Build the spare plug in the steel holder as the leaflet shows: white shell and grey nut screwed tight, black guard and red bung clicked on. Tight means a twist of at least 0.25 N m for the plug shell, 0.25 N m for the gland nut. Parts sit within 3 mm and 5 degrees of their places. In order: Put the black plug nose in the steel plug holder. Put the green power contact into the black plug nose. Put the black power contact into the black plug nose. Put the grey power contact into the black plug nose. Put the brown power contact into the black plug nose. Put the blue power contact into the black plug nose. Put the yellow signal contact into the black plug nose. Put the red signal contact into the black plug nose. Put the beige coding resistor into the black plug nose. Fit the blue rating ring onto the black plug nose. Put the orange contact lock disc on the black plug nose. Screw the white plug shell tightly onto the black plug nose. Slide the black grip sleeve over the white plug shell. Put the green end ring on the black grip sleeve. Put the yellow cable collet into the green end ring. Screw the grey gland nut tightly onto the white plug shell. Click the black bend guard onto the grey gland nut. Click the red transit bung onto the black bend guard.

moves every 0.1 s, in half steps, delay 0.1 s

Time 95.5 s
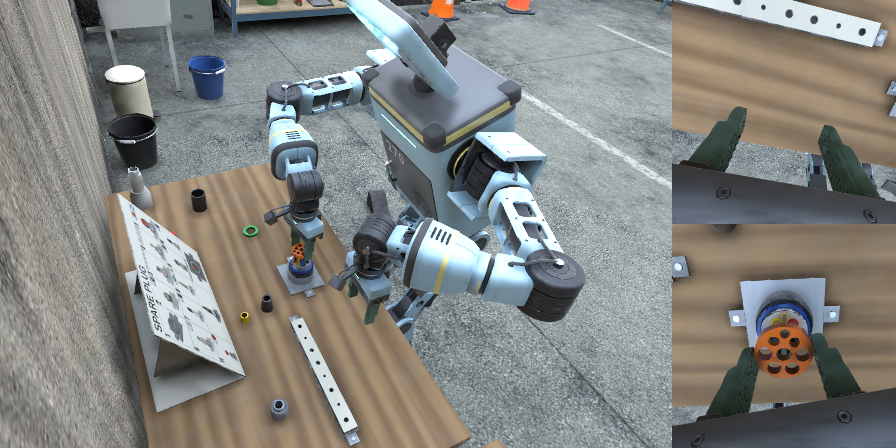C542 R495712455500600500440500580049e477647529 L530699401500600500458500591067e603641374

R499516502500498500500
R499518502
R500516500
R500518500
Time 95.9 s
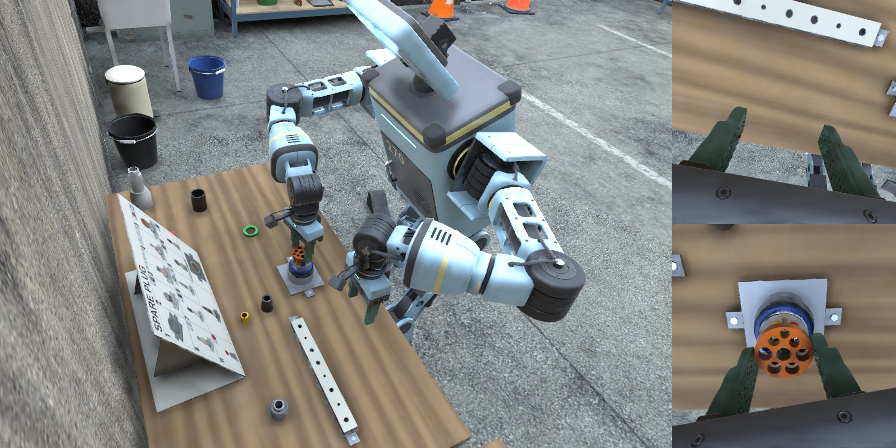C542 R495716455500600500439500579049e477648529 L531699401500600500458500591067e603641374

R500522500
R500524500
R500522500
R500512500
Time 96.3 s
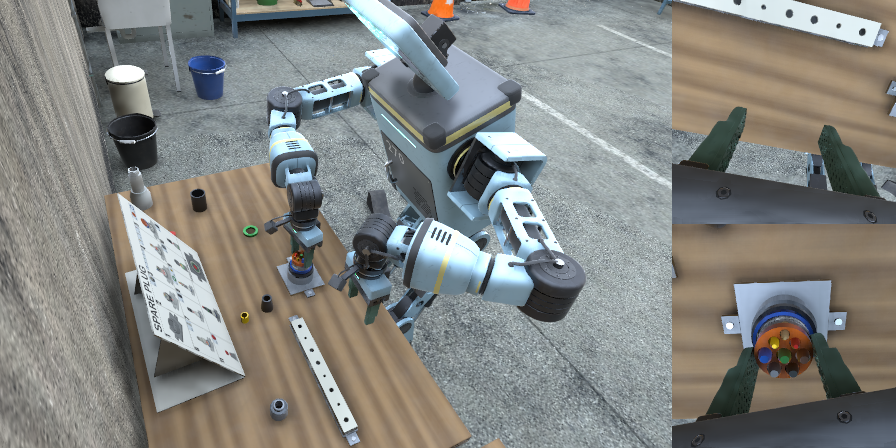C542 R495720455500600500439500579049e477651528 L531699401500600500458500591067e603641374

hold
hold
R500502500500500500510
R500502500500500500508
hold
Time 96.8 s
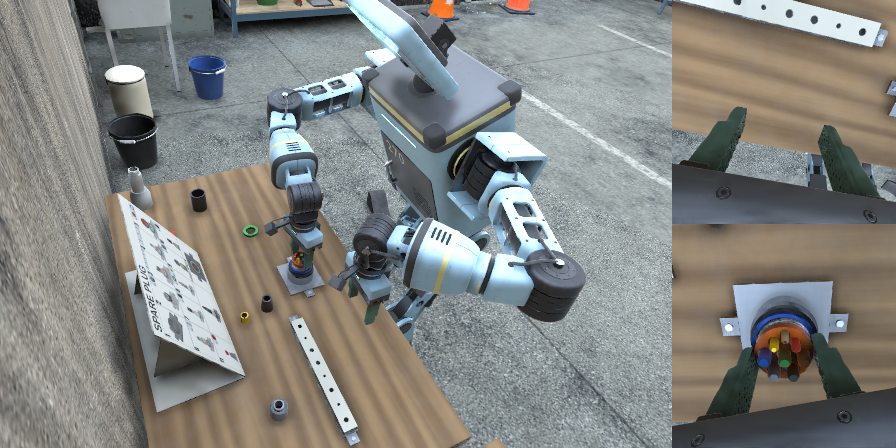C542 R495721455500600500439500579055e477651528 L531699401500600500458500591067e603641374

hold
hold
hold
R500486500
R500472500
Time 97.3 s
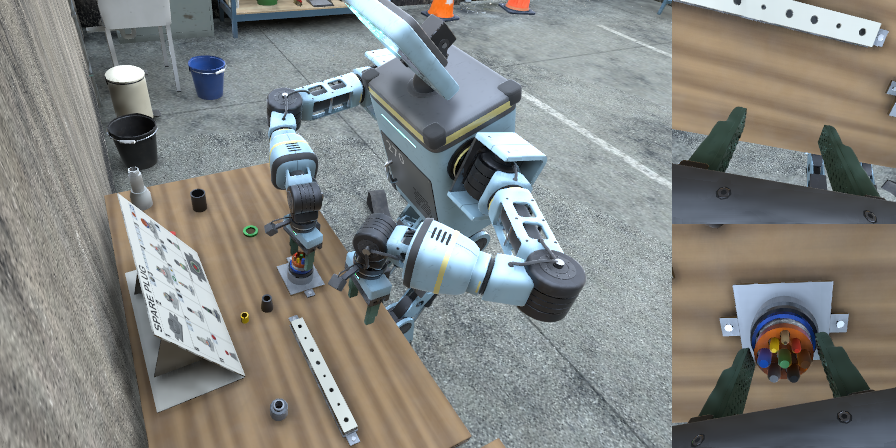C542 R495721455500600500439500579057e477652528 L531699401500600500458500591067e603641374

R500466500
R500470500
R500482500
hold
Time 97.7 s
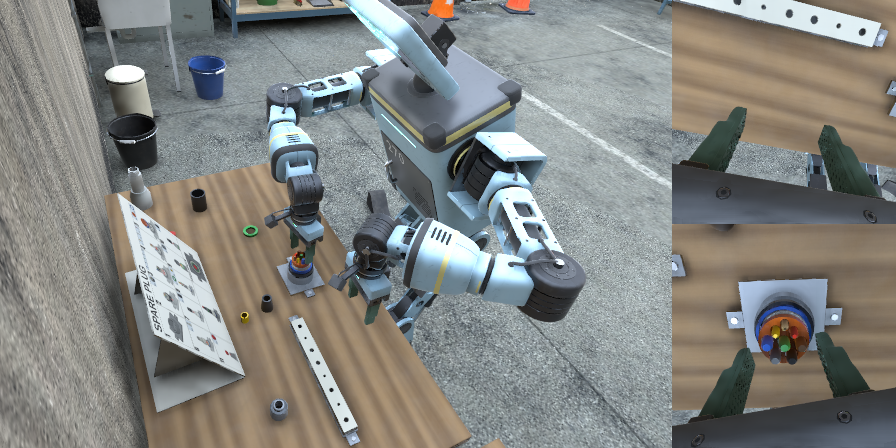C542 R495715455500600500439500579057e477648529 L531699401500600500458500591067e603641374

hold
hold
B508500500
B521500501
B536500501
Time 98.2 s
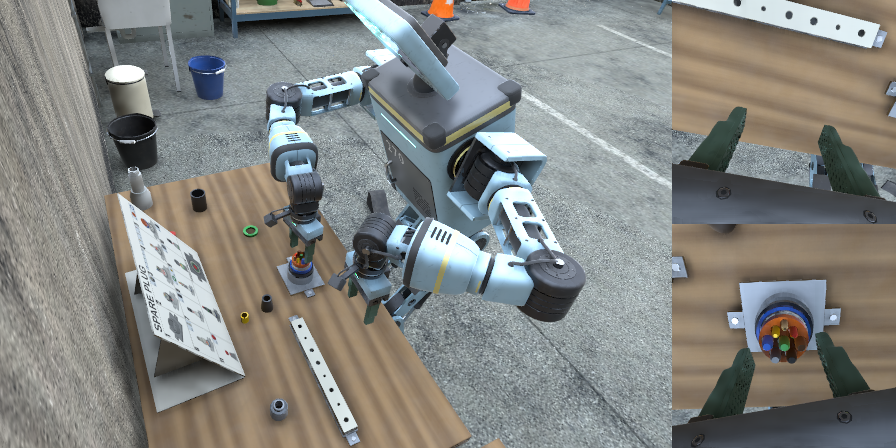C542 R494714454499600500439500579057e476648528 L530699400499600500458500591067e602641374

B548501502
B556501502
B559501502
B557501502
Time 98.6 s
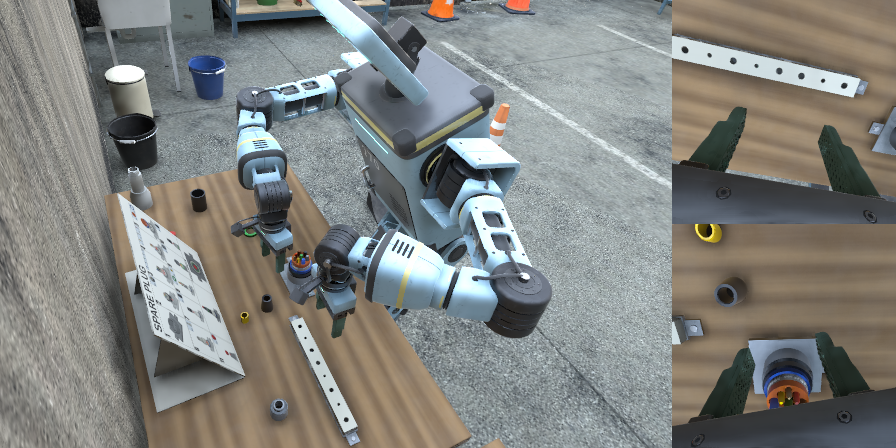C542 R475714444500600500438500579057e458648519 L510699390500600500457500590067e586641366

B551501502
B541500501
B528500500
B514500500
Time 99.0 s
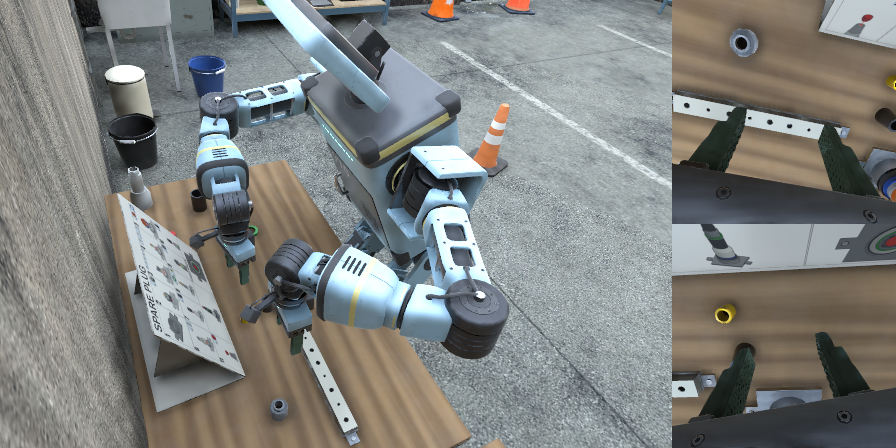C542 R455715434500600500438500579057e438648509 L491700380500600501457500590067e566641356

hold
hold
hold
hold
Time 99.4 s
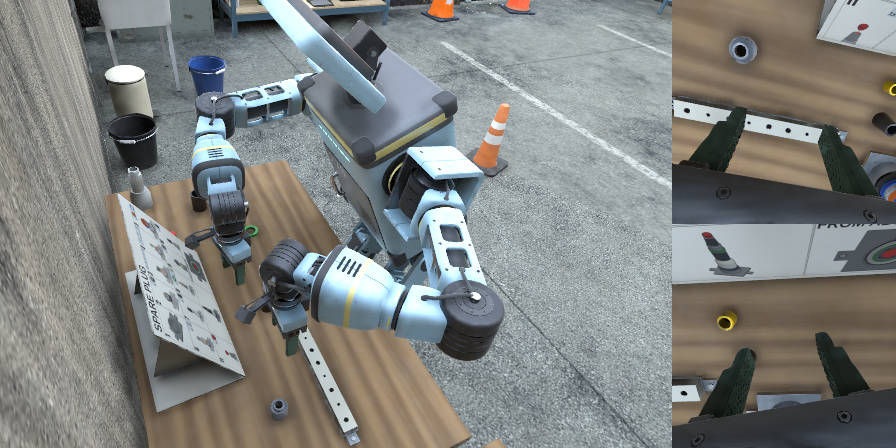C542 R455714434500600500438500578057e435648507 L490699380500600500457500590067e563641354

hold
hold
hold
R492490510
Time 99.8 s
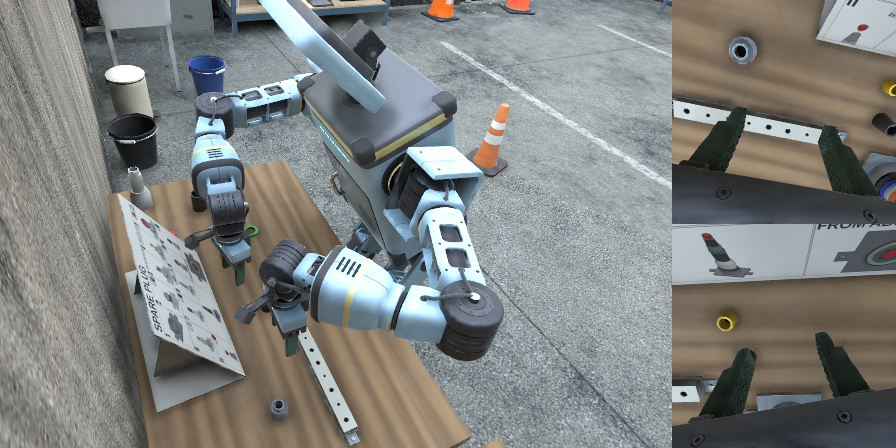C542 R454714433500600500438500578057e435648507 L490699380500600500457500590067e563641354

R477480523500502500500
R456476544500504500500
R437478563500506500500
R427482571500506500500
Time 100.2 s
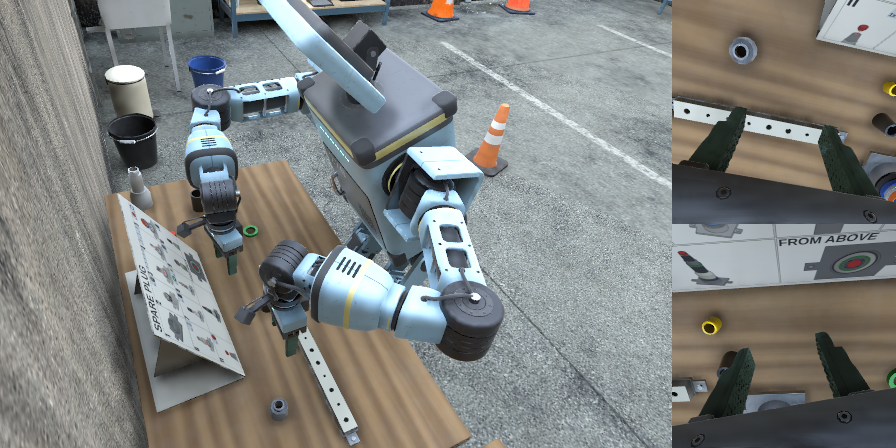C542 R447710440500600500440500580057e431646513 L490699380500600500457500590067e563641354

R426484573500506500500
R426488575501506498500
R426490575501506498500
R426490575502506501500
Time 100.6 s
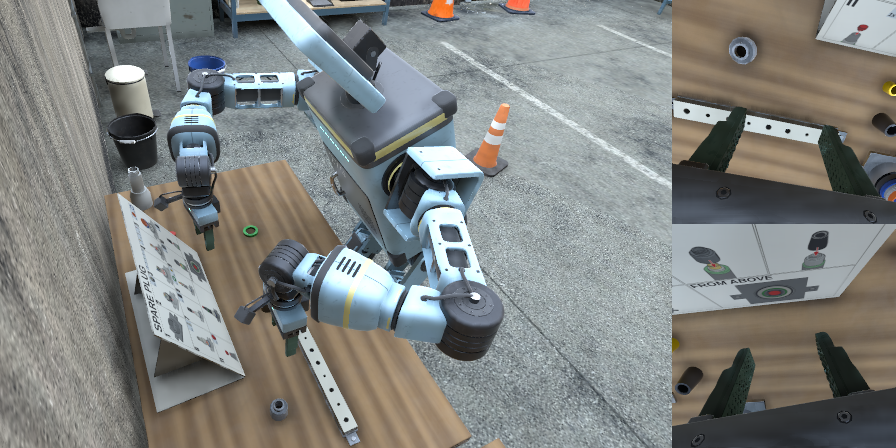C542 R431707457500600500444501583057e425644531 L490699380500600500457500590067e563641354

R427490576502506501500
R425492575500506500500e494490571
R426492575500506500500
R425492575500506500500
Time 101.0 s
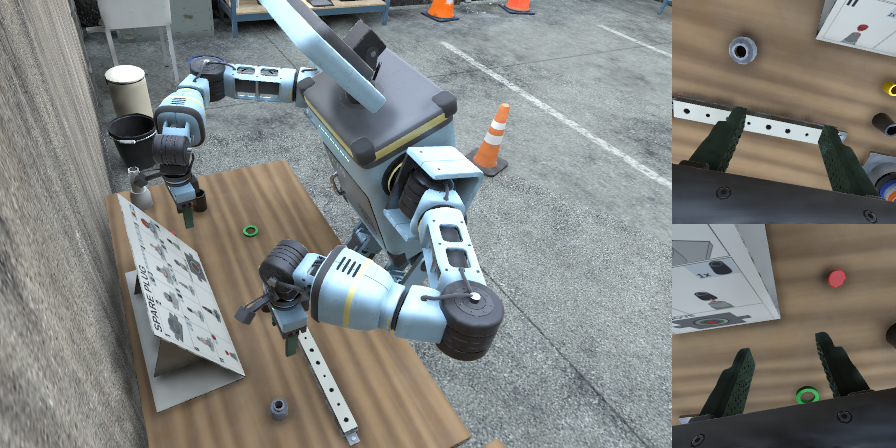C542 R415705473500600500447500585057e422642548 L490699380500600500457500590067e563641354

R426494573502506501500
R425494575502506501500
R425494575500506500497
R425494575500508500500
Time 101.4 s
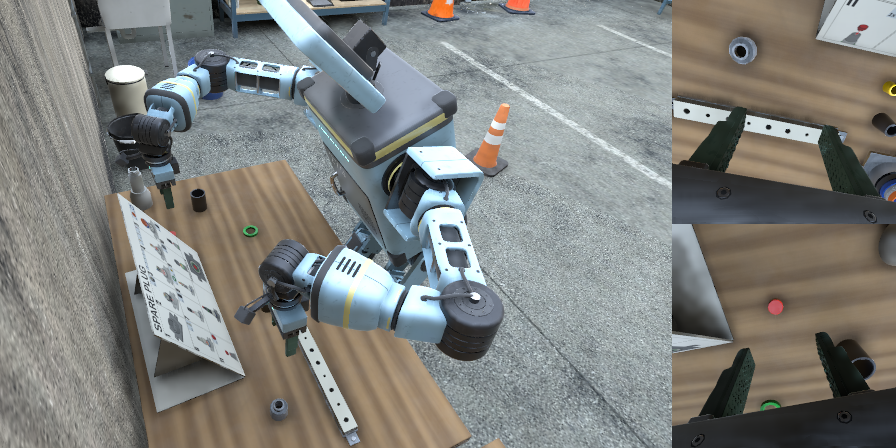C542 R398703490500600500451500587057e423642561 L490699380500600500457500590067e563641354

R425496575500508500500
R425496575502506501500e506494528
R426496575502506501500
R427494571500506500500
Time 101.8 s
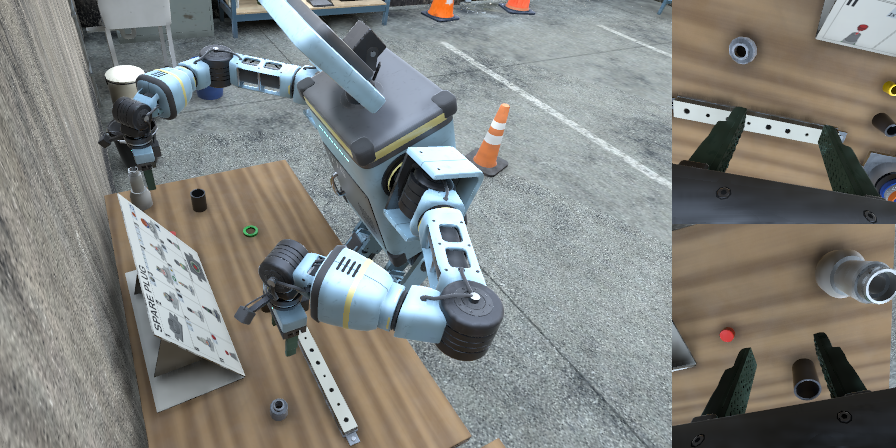C542 R382702506500600500456500590054e425642570 L490700380500600500457500590067e563641354

R430494569500506500500
R447496554
R466498536
R482500516501502503500
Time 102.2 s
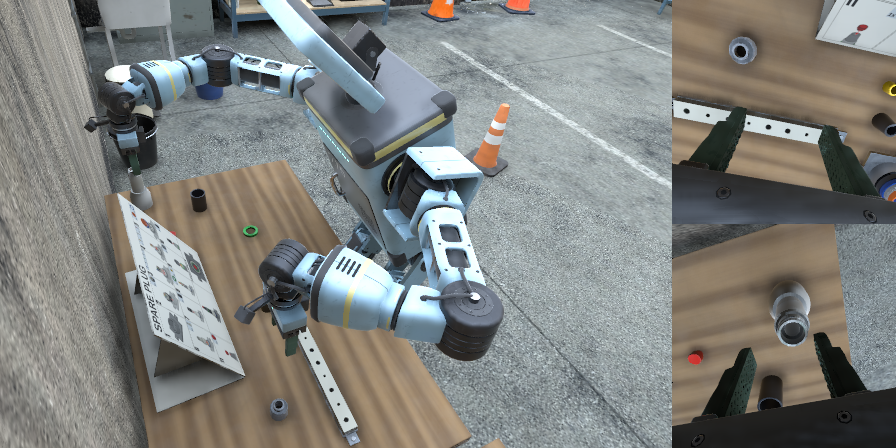C542 R369701520501600500459500591054e425643572 L490699380500600500457500590067e563641354

hold
hold
R500500500500500500500
R500502500
R500510500
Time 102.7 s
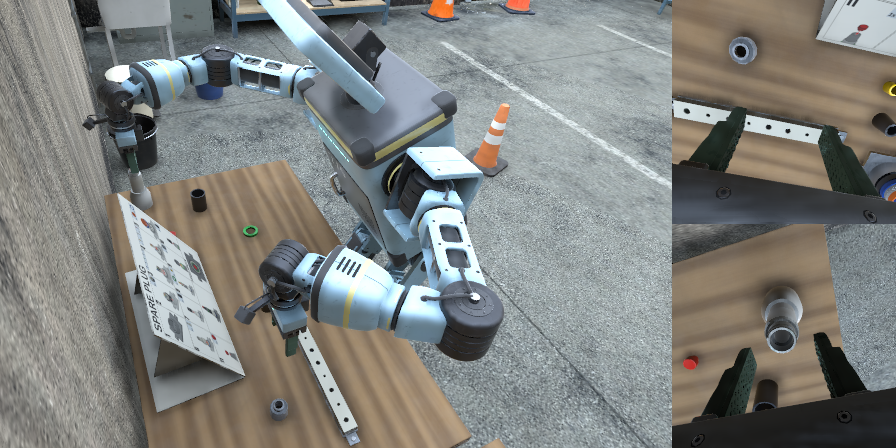C542 R367701521500600500459500591054e425643572 L490699380500600500457500590067e563641354

R499522497500500500496
R497538497
R497550497500500500497
R496556498
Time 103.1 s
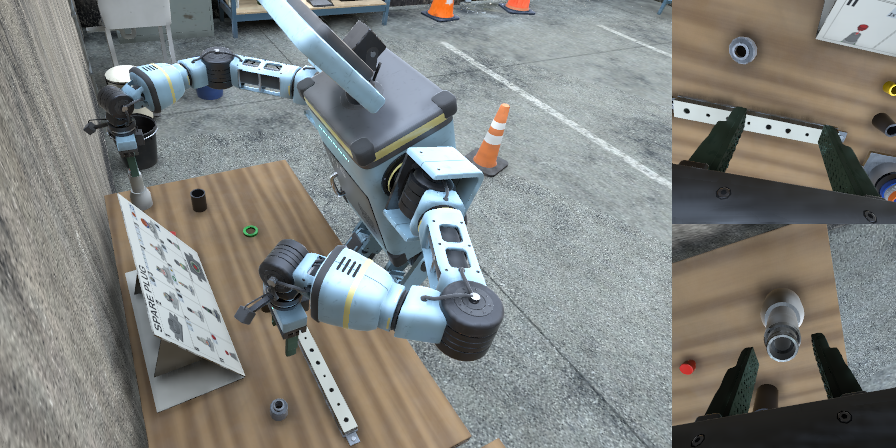C542 R367706521500600500459500591050e425645571 L490699380500600500457500590067e563641354

R496550498500500500496
R499538497
R498524499
R500510500
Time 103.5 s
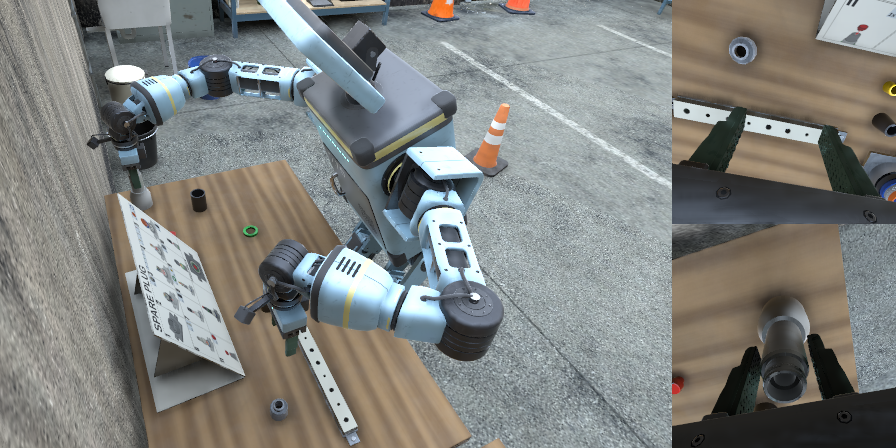C542 R366717520500600500459500591043e424650569 L490699380500600500457500590067e563641354

hold
R500500500
R500500500500500500460
R500500500500500500460
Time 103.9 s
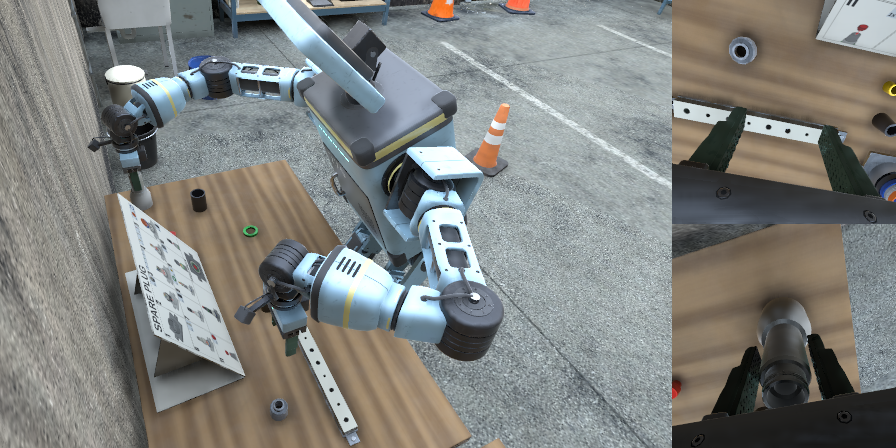C542 R366718520500600500459500591043e424650569 L490699380500600500457500590067e563641354

R500500500500500500460
R500500500500500500490
R500500500500500500490
R500500500500500500490
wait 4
R500488500
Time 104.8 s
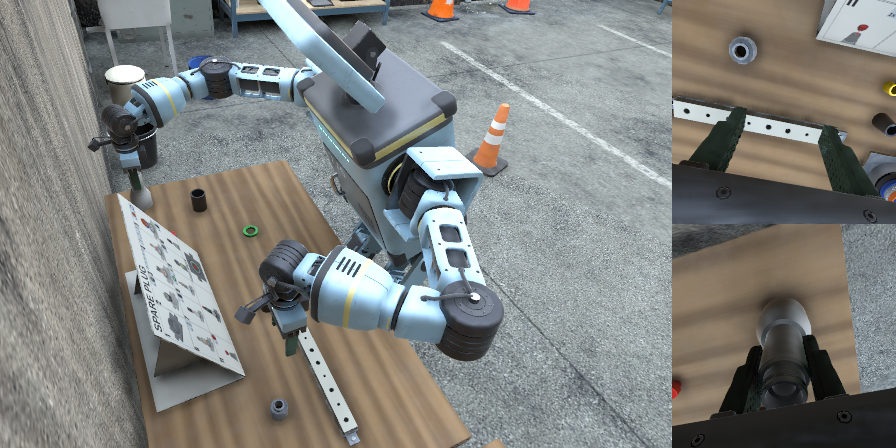C542 R366718520500600500459500591035e424650569 L490699380500600500457500590067e563641354

R503474497500498500500
R523458486500486500500
R549448471500474500500e506468522
R570450457500468500500e505468519
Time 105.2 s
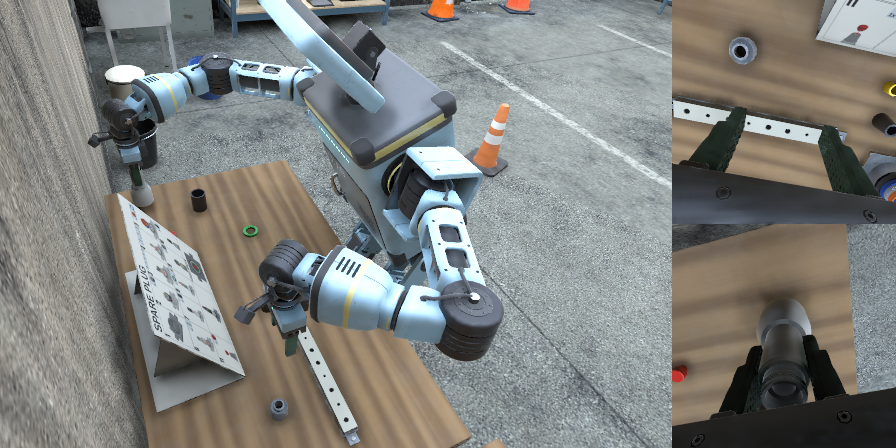C542 R370712518500600500453500588035e425648571 L490699380500600500457500590067e563641354

R581458451500466500500e505476515
R586466449501464498500e503482508
R588468445499464497500e501480498
R588472444499464497500e498486490
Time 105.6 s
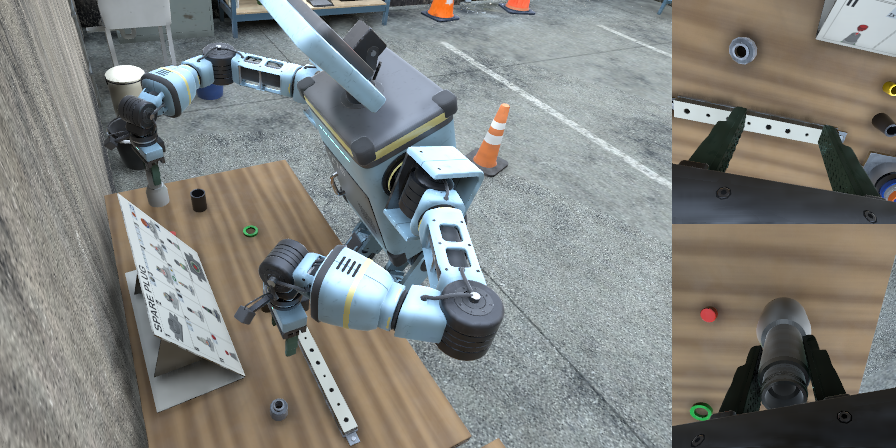C542 R388703507499600500431499573035e426642574 L490699380500600500457500590067e563641354

R588472444500464500500e496486483
R590474444500464500500
R589472446498464499500
R589478446499464497500
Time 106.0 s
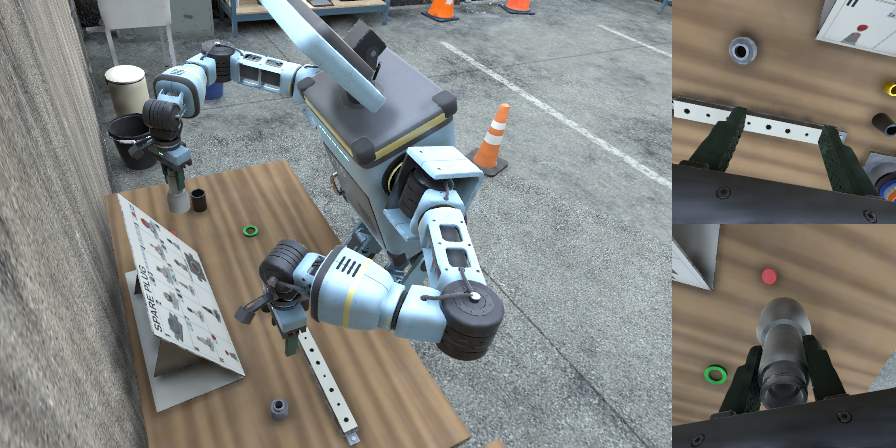C542 R407697495499600500414499552035e425639571 L490699380500600500457500590067e563641354

R588478444501464498500
R590480444501464498500
R590480444500464500500e495482444
R590480444498464499500e497480438
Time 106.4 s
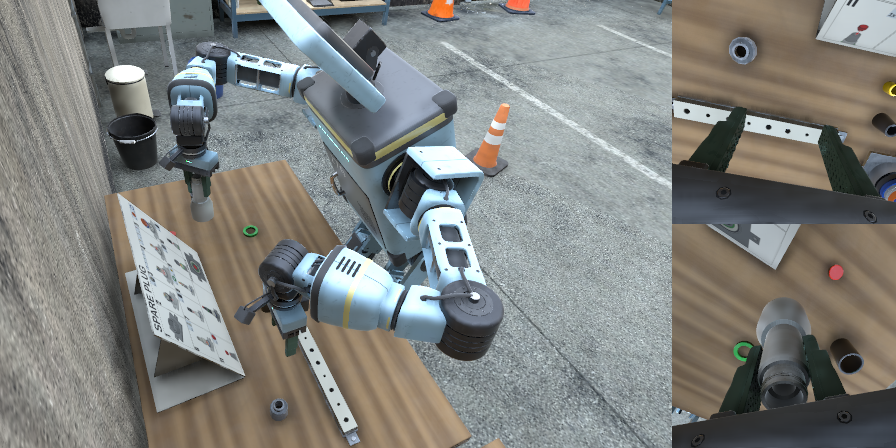C542 R427693483500600500403500526035e424637562 L490699380500600500457500590067e563641354

R590480444500464500500e499480435
R590482444500464500500
R590482444500464500500
R592484445499464497500
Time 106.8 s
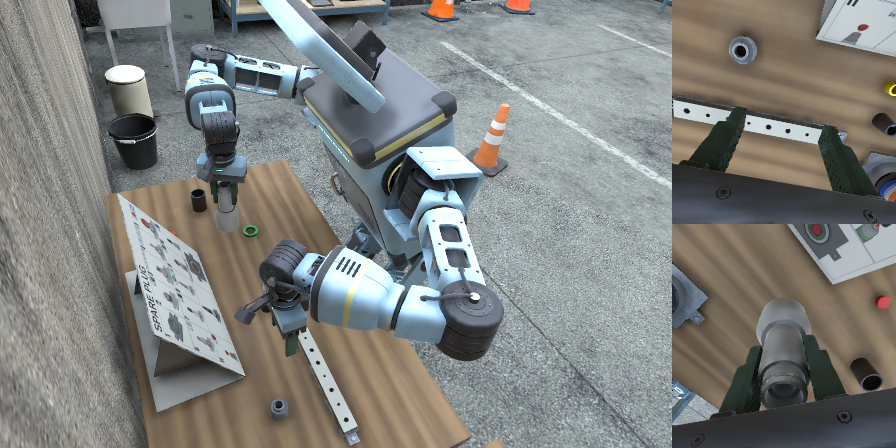C542 R447689471499600500400499499035e423633547 L490699380500600500457500590067e563641354

R592486445499464497500
R589488446500464500500
R584490448500466500500e528486416
R564496460498474499500
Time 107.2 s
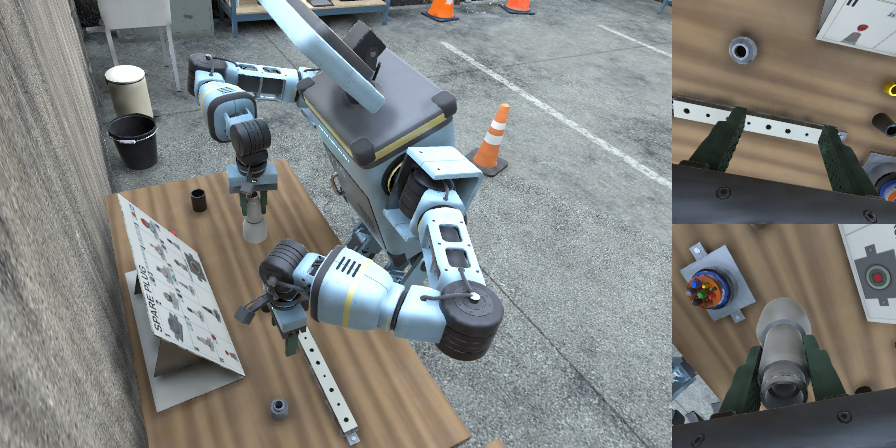C542 R467686459500600500404500471035e427631528 L490699380500600500457500590067e563641354

R543502475498484499500
R520504489500492500500
hold
R500498500
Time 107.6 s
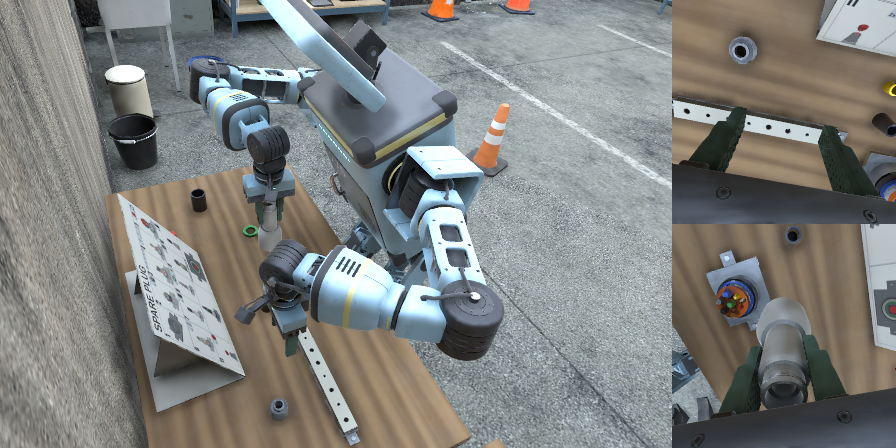C542 R475686454500600500408500461035e431630518 L490699380500600500457500590067e563641354

hold
B499500500
B491504500
B478511499
R506498500500500500500 B465516498
B460518498
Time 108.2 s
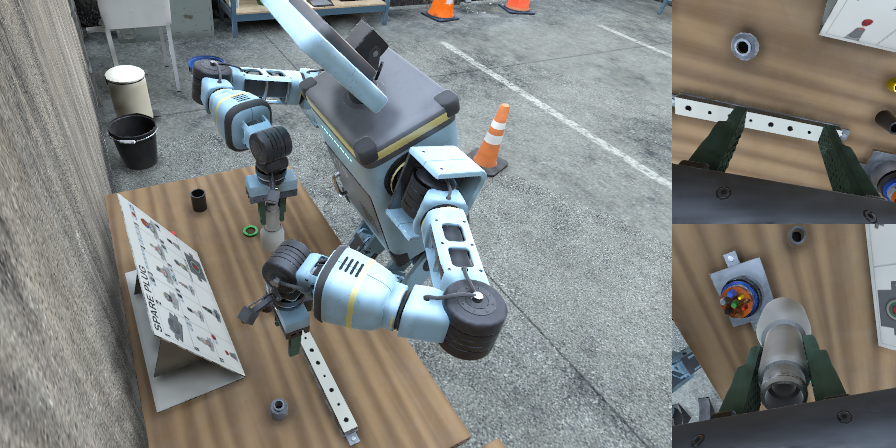C542 R478686455500600500408500461035e435630518 L493700380500600500457500590067e567641354

B465516498
B478511499
hold
hold
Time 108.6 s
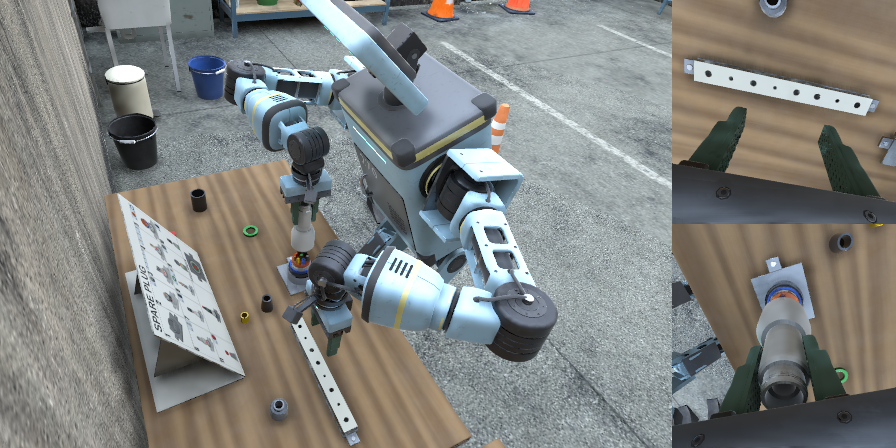C542 R497685455499600500408499462035e452630519 L511699381499600500457499590067e583641354

hold
hold
hold
hold
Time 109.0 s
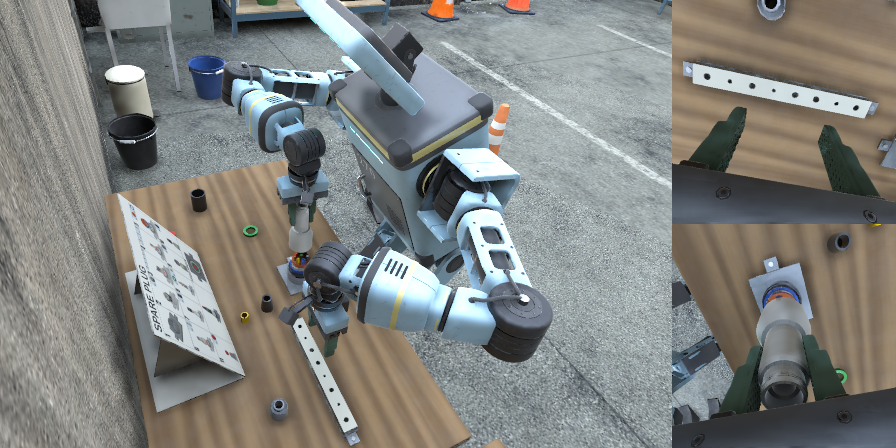C542 R495686455500600500408500462035e451630519 L509699380500600500457500590067e582641354

hold
hold
hold
hold
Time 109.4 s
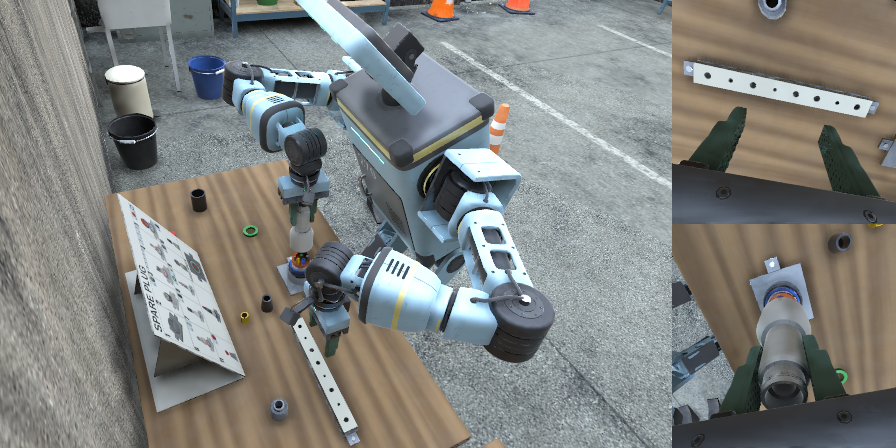C542 R495686455500600500408500462035e451630519 L510699380500600500457500590067e582641354

R500514500
R500528500
R503534499
R503532499
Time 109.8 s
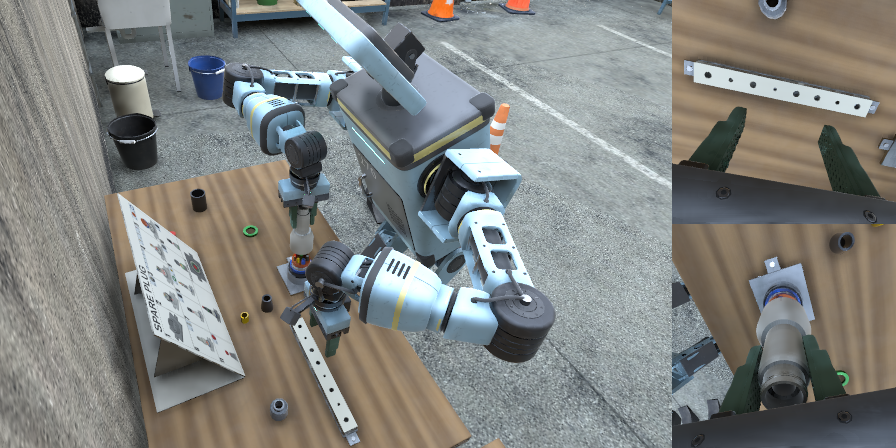C542 R495689455500600500408500462035e451632519 L510699380500600500457500590067e582641354

R503520499
hold
hold
hold
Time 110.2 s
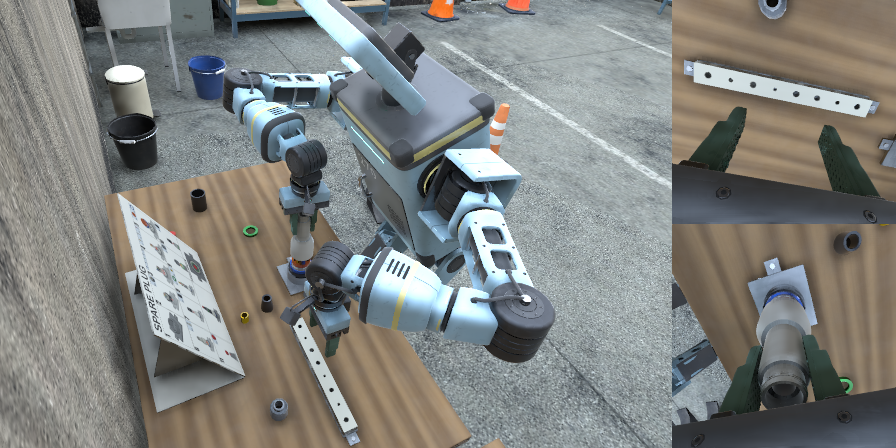C542 R496693455500600500408500462035e451634518 L510699380500600500457500590067e582641354

R499510502
R499522502
R497526501
R498524499
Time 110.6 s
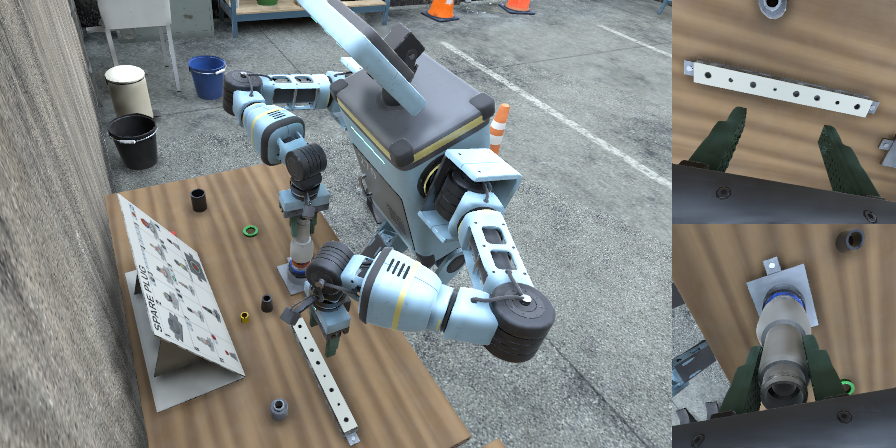C542 R495697455500600500408500462035e451636518 L510699380500600500457500590067e582641354

R500522500
R502520501
R500518500
R500518500
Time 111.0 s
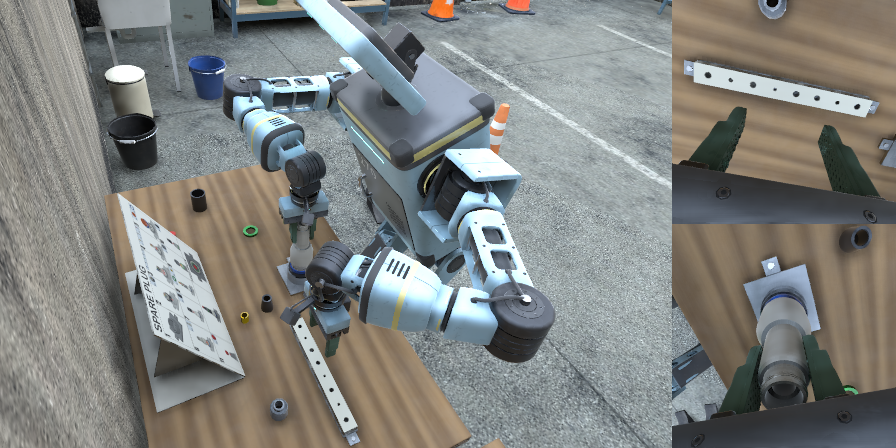C542 R495701455500600500408500462035e451639518 L510699380500600500457500590067e582641354

R500512500
hold
hold
hold
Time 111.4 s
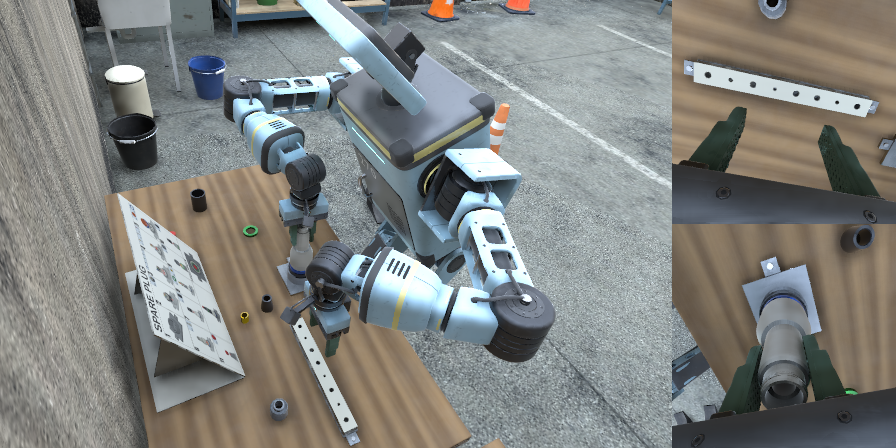C542 R495703455500600500408500462035e451640518 L510699380500600500457500590067e582641354

hold
R500502500500544500500
R500502500500590500500e500494500
R500502500500606500500
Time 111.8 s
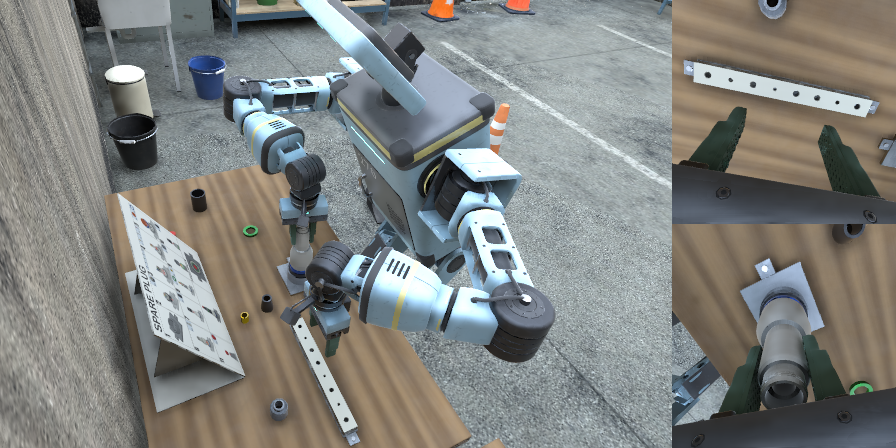C542 R495703455500600500401500483035e451640517 L510699380500600500457500590067e582641354

R500502500500608500500
R500502500500608500500
R500502500500610500500e499494502
R500502500500610500500
